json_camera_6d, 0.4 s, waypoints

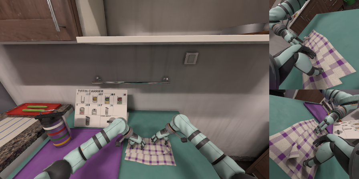R 160 343 571, 1 90 43, -100 -1 4, 61, tips 13 2 105, 18 76 105, 3 76 105. L 15 361 555, 1 90 43, -100 0 4, 44, tips 13 -11 104, 18 -67 105, 3 -68 105. Base. Camera 577, -1 -90 -43
{"right": {"position": [0.160, 0.343, 0.571], "rotation": [-0.038, 0.427, -0.903, -0.999, -0.009, 0.038], "gripper": 0.061, "thumb": [0.013, 0.002, 0.105], "index": [0.018, 0.076, 0.105], "middle": [0.003, 0.076, 0.105]}, "left": {"position": [0.015, 0.361, 0.555], "rotation": [-0.035, 0.428, -0.903, -0.999, -0.004, 0.037], "gripper": 0.044, "thumb": [0.013, -0.011, 0.104], "index": [0.018, -0.067, 0.105], "middle": [0.003, -0.068, 0.105]}, "base": [0.000, 0.000, 0.000]}

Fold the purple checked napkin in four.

{"right": {"position": [0.168, 0.371, 0.527], "rotation": [-0.039, 0.431, -0.901, -0.999, -0.008, 0.039], "gripper": 0.061, "thumb": [0.013, 0.002, 0.105], "index": [0.018, 0.076, 0.105], "middle": [0.003, 0.077, 0.105]}, "left": {"position": [0.015, 0.363, 0.556], "rotation": [-0.035, 0.427, -0.904, -0.999, -0.009, 0.035], "gripper": 0.044, "thumb": [0.013, -0.011, 0.105], "index": [0.018, -0.068, 0.105], "middle": [0.003, -0.068, 0.106]}, "base": [0.000, 0.000, 0.000]}
